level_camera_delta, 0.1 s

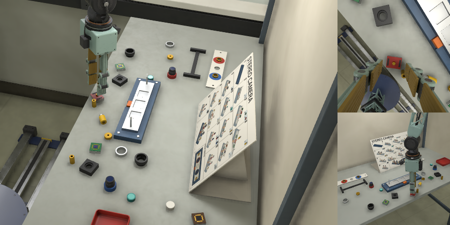R -189 979 1221, -6 100 -4, 56 0 -83, 60. Base. Camera 1851, 5 67 74, 100 -8 0

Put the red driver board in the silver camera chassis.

R500505500500500500500 B500500500
